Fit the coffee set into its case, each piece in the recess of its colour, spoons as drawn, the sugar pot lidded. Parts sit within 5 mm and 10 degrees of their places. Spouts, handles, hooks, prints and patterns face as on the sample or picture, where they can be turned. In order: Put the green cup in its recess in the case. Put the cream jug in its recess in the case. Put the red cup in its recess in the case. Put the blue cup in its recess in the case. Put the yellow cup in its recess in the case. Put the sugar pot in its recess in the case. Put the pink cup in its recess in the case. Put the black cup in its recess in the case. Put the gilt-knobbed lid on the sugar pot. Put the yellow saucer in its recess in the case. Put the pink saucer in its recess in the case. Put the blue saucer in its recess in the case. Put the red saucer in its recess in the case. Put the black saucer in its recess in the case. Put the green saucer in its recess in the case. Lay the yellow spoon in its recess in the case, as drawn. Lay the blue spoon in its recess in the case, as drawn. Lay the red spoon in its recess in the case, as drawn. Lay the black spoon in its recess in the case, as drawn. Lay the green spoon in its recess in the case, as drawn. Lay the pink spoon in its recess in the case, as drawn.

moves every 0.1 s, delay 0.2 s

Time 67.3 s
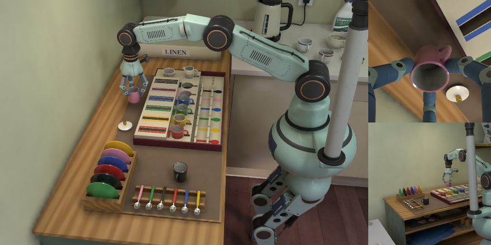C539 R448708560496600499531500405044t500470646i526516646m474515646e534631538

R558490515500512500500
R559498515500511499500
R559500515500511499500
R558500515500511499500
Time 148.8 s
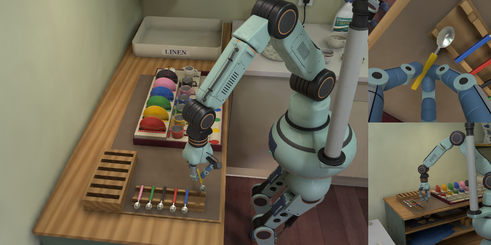C539 R511720451500600499404500471004t500482646i505502648m494502648e564600491

R506500561501468499500t500508497
R506500563501468499500
R506500562501468500500
R507500561501468500500
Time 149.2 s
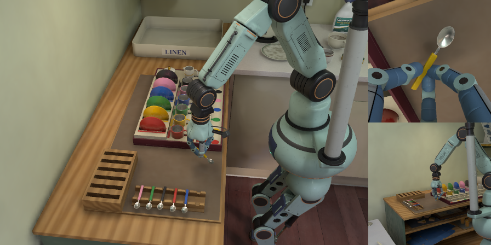C539 R513720479500600499428500430004t500482646i505501647m494501647e568594504

R507500561501468500500
R506501558501470500500
R505503550501474500500
R504506539501479500500
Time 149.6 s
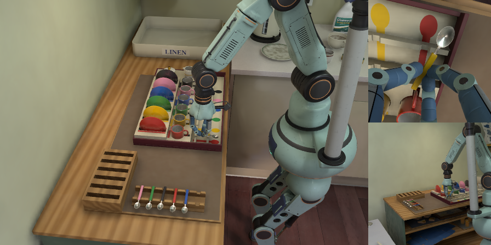C539 R516720505500600499468499405004t500482646i505501647m494501647e572590514

R501509522501488500500
R500510510502495499500
R500506504t500506497i488495493m512495493
Rt500505498i490496494m511496494
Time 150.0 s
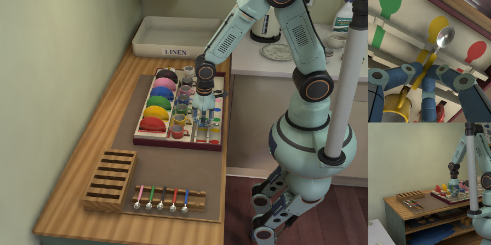C539 R517723516500600500488500401004t500482646i505501647m494501647e570591518

hold
hold
R500502500500500499500
R500504501500501497500
R500505501500502496500
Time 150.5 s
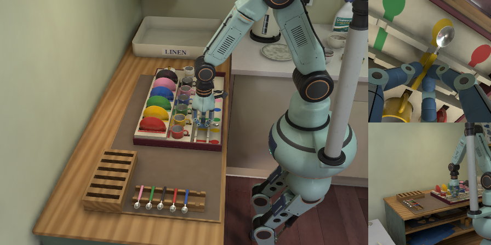C539 R517724516501600501488501401004t500481646i506501647m494502647e569592518

R500504500
R500504500
R500504500
R500504500
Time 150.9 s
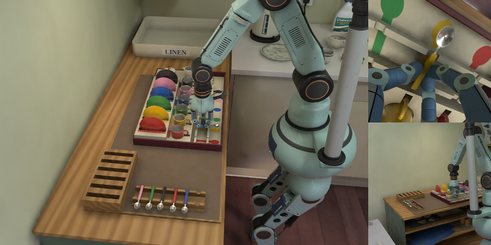C539 R517726517505600501486501401004t500481646i506501647m494502647e567593518

R500504500
R500503500
hold
Ri489495494m511495494
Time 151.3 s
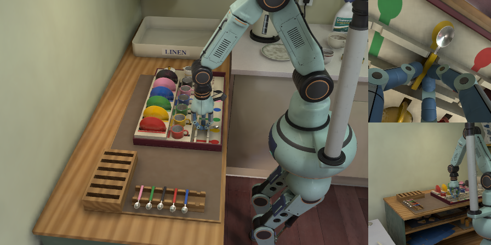C539 R518728517505600501486501401004t500481646i506501647m494502647e565594518

hold
hold
R500501500t500497499i502503500m498503500
hold
Rt500497499
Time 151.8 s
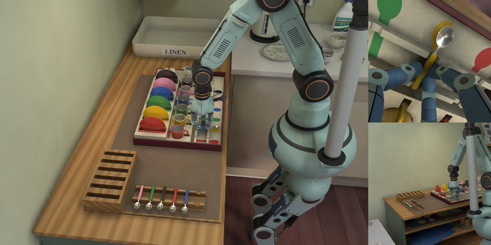C539 R518728517504600501486501401005t500481646i506502648m494502647e565594518

Rt500496499i499501499
Rt500495500
Rt500493501m499501500
hold
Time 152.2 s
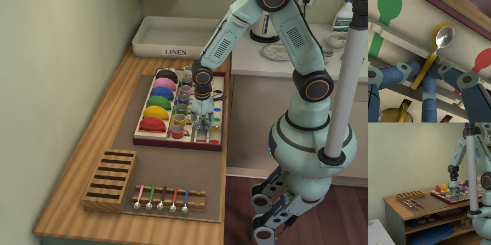C539 R518728517505600501486501401010t500475645i507503647m494503647e565594518

hold
hold
R499499499
R499496498
R499492497500501500500
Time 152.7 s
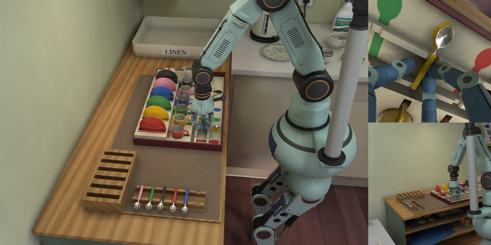C539 R518728517505600501486501401013t500471646i507503646m494503646e566594518

R499488495500502500500
R497485486500507500500
R495484474500514500500
R491489459500521501500
